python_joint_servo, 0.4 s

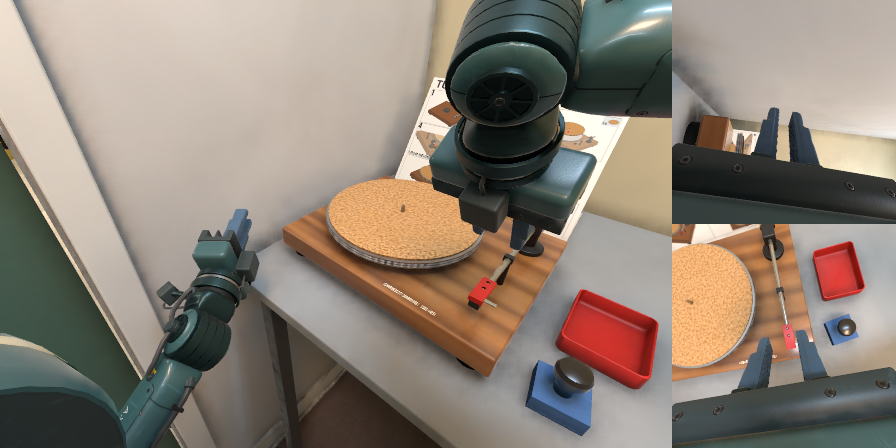R joints 120 10 -93 101 89 -97 -73, 444 4 215, 51 -17 -84, -31 -95 0, 30. L joints -16 18 9 132 -45 -31 -30, 453 379 115, 91 37 21, -21 -3 98, 14. Torso joints 246. Base. Head 26 34. Camera 109 38 413, 75 36 -55, 43 -90 0
right.servo_j([2.102, 0.170, -1.622, 1.757, 1.549, -1.687, -1.282])
right.gripper.move(0.030)
left.servo_j([-0.272, 0.310, 0.149, 2.312, -0.779, -0.541, -0.530])
left.gripper.move(0.014)
torso.move(0.246)
base.move(0.000, 0.000, 0.000)
head.move(0.448, 0.587)

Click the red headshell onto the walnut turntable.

finish()
